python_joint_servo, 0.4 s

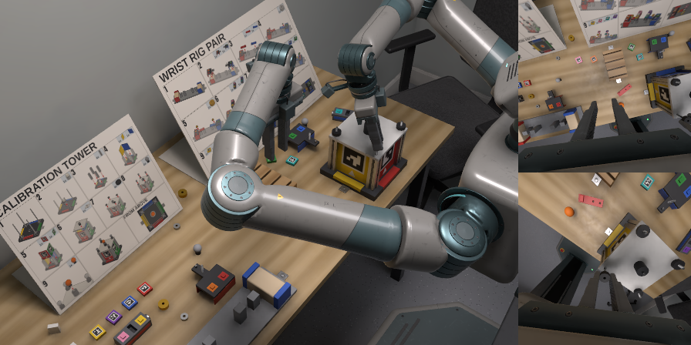R joints 108 20 -91 118 123 -94 -113, 396 -57 189, -25 -15 -96, 50 -87 0, 23. L joints 110 39 -86 108 110 -100 -115, 540 181 258, 0 0 -100, -11 -99 0, 34. Torso joints 606. Base. Camera -118 1027 1275, 45 -54 -71, -78 -62 -3
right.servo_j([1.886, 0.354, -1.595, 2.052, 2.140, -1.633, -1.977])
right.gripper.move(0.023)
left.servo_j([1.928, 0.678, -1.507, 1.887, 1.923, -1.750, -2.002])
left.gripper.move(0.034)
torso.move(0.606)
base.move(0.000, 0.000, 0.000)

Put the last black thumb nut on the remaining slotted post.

right.servo_j([1.887, 0.355, -1.609, 2.055, 2.135, -1.621, -1.983])
right.gripper.move(0.000)
left.servo_j([1.929, 0.678, -1.506, 1.886, 1.924, -1.752, -2.003])
torso.move(0.605)
